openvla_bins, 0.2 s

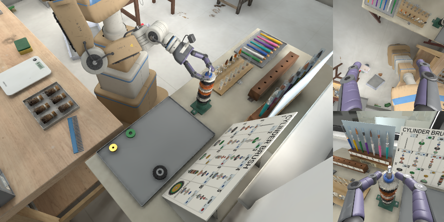R 154 -142 801, 80 60 10, -49 73 -48, 30, tips 0 -24 146, 0 23 147. L 195 -685 844, -1 55 84, -37 77 -51, 126, tips 0 75 146, 0 -74 147. Base. Camera 804, 1 -55 -83

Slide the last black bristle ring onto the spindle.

128 128 128 128 128 128 66 128 127 128 128 129 128 128 128 128 128 128 128 255 128 128 128 128 128 128 128 128 128
